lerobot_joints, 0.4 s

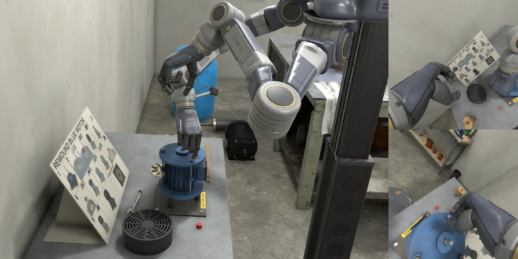R joints 22 60 -99 78 94 -52 -59, 394 48 222, 0 0 -100, -28 96 0, 9, tips 15 30 125, 16 64 125, 6 44 75, -10 40 66, -21 39 59. L joints 54 74 -70 123 55 -92 48, 443 165 472, 2 1 -100, -98 17 -2, 26, tips 15 -27 124, 24 -67 125, 7 -67 125, -10 -40 66, -21 -39 59. Torso joints 820. Base. Camera 406 1308 898, -1 -90 -43, -100 -2 5
{"right_j1.pos": 21.9, "right_j2.pos": 60.1, "right_j3.pos": -99.3, "right_j4.pos": 77.9, "right_j5.pos": 93.8, "right_j6.pos": -52.1, "right_j7.pos": -58.6, "right_grip.pos": 10, "right_thumb_x.pos": 14.8, "right_thumb_y.pos": 29.9, "right_thumb_z.pos": 124.5, "right_index_x.pos": 15.5, "right_index_y.pos": 64.0, "right_index_z.pos": 125.4, "right_middle_x.pos": 6.5, "right_middle_y.pos": 43.9, "right_middle_z.pos": 74.6, "right_ring_x.pos": -9.8, "right_ring_y.pos": 40.3, "right_ring_z.pos": 66.1, "right_little_x.pos": -21.1, "right_little_y.pos": 39.0, "right_little_z.pos": 59.3, "left_j1.pos": 53.9, "left_j2.pos": 73.6, "left_j3.pos": -70.2, "left_j4.pos": 123.4, "left_j5.pos": 55.2, "left_j6.pos": -91.6, "left_j7.pos": 48.1, "left_grip.pos": 27, "left_thumb_x.pos": 15.4, "left_thumb_y.pos": -26.6, "left_thumb_z.pos": 124.0, "left_index_x.pos": 23.8, "left_index_y.pos": -67.2, "left_index_z.pos": 125.4, "left_middle_x.pos": 6.5, "left_middle_y.pos": -67.5, "left_middle_z.pos": 125.4, "left_ring_x.pos": -9.7, "left_ring_y.pos": -40.4, "left_ring_z.pos": 65.7, "left_little_x.pos": -21.1, "left_little_y.pos": -39.3, "left_little_z.pos": 59.3, "t1.pos": 819.6, "forward.pos": 0.0, "left.pos": 0.0, "turn_left.pos": 0.0}

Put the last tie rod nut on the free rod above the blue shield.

{"right_j1.pos": 34.1, "right_j2.pos": 62.6, "right_j3.pos": -103.2, "right_j4.pos": 87.3, "right_j5.pos": 98.7, "right_j6.pos": -62.1, "right_j7.pos": -73.6, "right_grip.pos": 11, "right_thumb_x.pos": 14.9, "right_thumb_y.pos": 29.3, "right_thumb_z.pos": 124.6, "right_index_x.pos": 15.4, "right_index_y.pos": 64.4, "right_index_z.pos": 125.5, "right_middle_x.pos": 6.4, "right_middle_y.pos": 43.9, "right_middle_z.pos": 74.2, "right_ring_x.pos": -9.9, "right_ring_y.pos": 40.2, "right_ring_z.pos": 66.1, "right_little_x.pos": -20.8, "right_little_y.pos": 38.9, "right_little_z.pos": 59.3, "left_j1.pos": 54.0, "left_j2.pos": 73.6, "left_j3.pos": -70.3, "left_j4.pos": 123.5, "left_j5.pos": 55.2, "left_j6.pos": -91.5, "left_j7.pos": 48.1, "left_grip.pos": 27, "left_thumb_x.pos": 15.4, "left_thumb_y.pos": -26.6, "left_thumb_z.pos": 124.0, "left_index_x.pos": 23.9, "left_index_y.pos": -67.2, "left_index_z.pos": 124.9, "left_middle_x.pos": 6.6, "left_middle_y.pos": -67.4, "left_middle_z.pos": 125.3, "left_ring_x.pos": -9.8, "left_ring_y.pos": -40.4, "left_ring_z.pos": 65.8, "left_little_x.pos": -20.8, "left_little_y.pos": -39.3, "left_little_z.pos": 59.3, "t1.pos": 819.7, "forward.pos": -0.1, "left.pos": -0.1, "turn_left.pos": 0.0}
